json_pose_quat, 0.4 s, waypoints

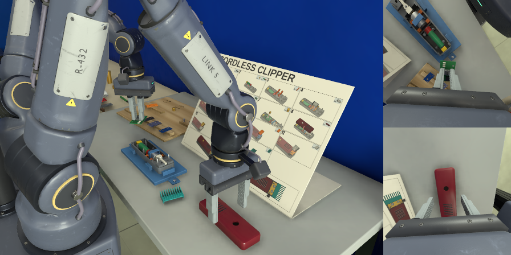R 348 -298 40, 0 0 -100, -100 2 0, 68. L 361 138 95, 0 0 -100, -69 72 0, 13. Base. Camera 17 -665 469, 50 74 -44, 82 -57 -3
{"right": {"position": [0.348, -0.298, 0.040], "rotation": [0.001, 0.700, -0.714, 0.001], "gripper": 0.068}, "left": {"position": [0.361, 0.138, 0.095], "rotation": [0.003, -0.374, 0.927, 0.001], "gripper": 0.013}, "base": [0.000, 0.000, 0.000]}

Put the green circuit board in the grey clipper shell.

{"left": {"position": [0.347, 0.091, 0.094], "rotation": [0.000, -0.569, 0.822, 0.001], "gripper": 0.008}}
